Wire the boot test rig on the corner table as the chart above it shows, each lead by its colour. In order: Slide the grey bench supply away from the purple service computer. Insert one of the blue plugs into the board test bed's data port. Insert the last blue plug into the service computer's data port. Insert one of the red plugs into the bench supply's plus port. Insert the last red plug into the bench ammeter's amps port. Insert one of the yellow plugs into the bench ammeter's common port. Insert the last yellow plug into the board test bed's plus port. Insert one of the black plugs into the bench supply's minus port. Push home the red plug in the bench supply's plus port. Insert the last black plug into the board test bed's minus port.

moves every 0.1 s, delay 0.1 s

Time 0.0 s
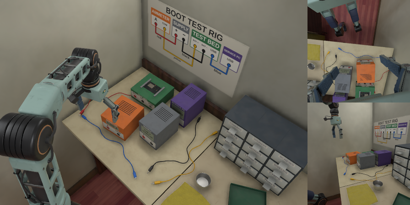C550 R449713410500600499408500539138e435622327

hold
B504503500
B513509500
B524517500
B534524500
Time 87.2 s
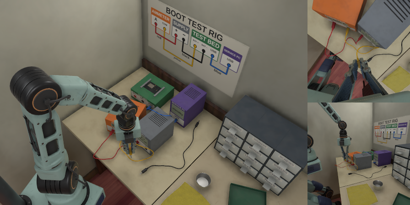C550 R476756400500600499597501525011e431622359

R487493522500482500500
R488493523500482501500
R489493522500482501500
R490493522501481501500
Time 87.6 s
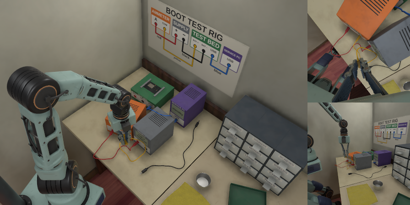C550 R470753410500600499586501551011e430623361

R491494523501481500500
R492495523500482500500
R492496524500482500500
R494497525501482500500
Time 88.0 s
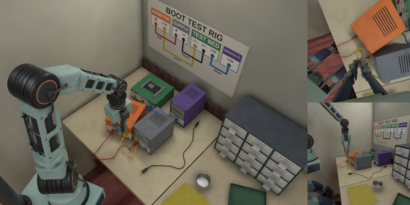C550 R467750420500600499568501574011e429624366

R496498525501482500500
R498499525500482501500
R499500525500482500500
R500501526501481500500
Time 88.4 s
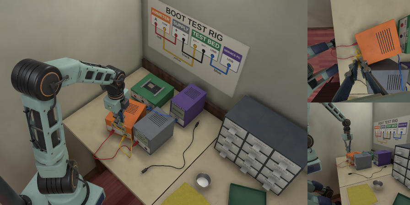C550 R465749431499600499545501589011e428626374

R501502527501482500500
R502502526500482500500
R502503527500481500500
R503503527501482500500
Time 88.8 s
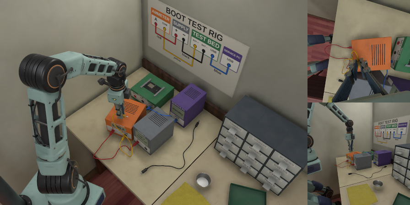C550 R466750443500600498517502598011e430629383

R502503527501482500500
R502503526501482500500
R503503527501482500500
R503503528501482500500
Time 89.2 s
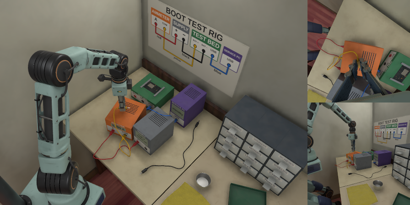C550 R467751455500600499489501599011e432634392

R503503527500482500500
R504503527500482500500
R503503527501482500500
R503504527501481500500
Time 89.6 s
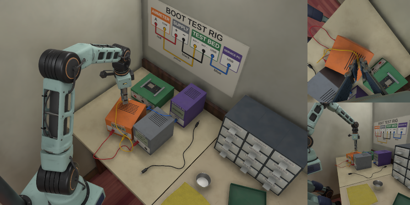C550 R468753467500600499462501593011e435640400

R503504527501481500500
R504504527501482500500
R504503526501483500500
R503503525501484500500
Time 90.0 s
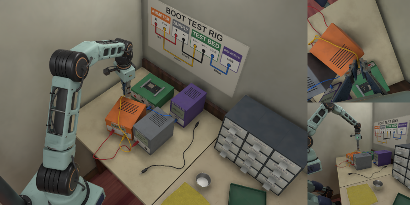C550 R470754479499600499438500578011e439647408

R503502519501487499500
R501501513501491500500
R500500507500495500500
hold
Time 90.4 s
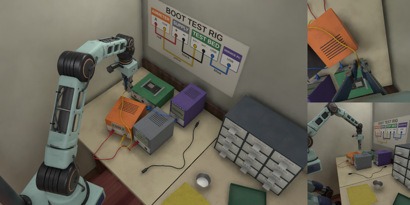C550 R471755486500600500425500566011e441651411

hold
hold
hold
hold
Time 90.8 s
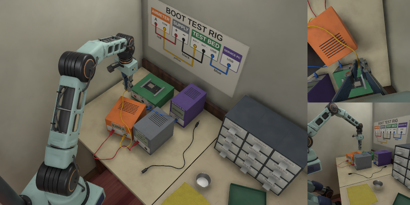C550 R471755486500600499425500566011e441651412

R502506502
R503511503
R503512503
R501509502
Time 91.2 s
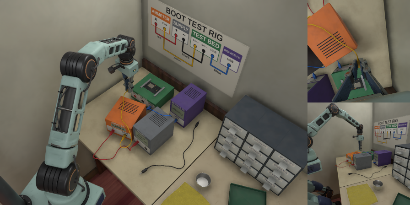C550 R472759487500600499425501566011e442653413

R500509501
R500509500
R500508500
R500508500
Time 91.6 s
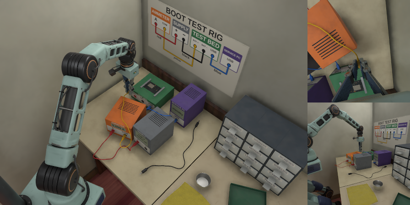C550 R472763487500600499425500566011e442655414

R500510500
R500511500
R500515500
R500518500
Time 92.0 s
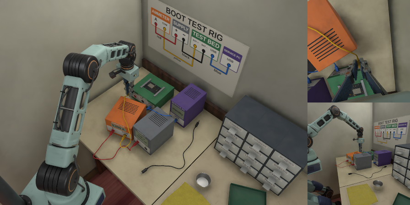C550 R472767487500600499425500566011e443657416

R499523498
R498524497
R497519496
R496512496
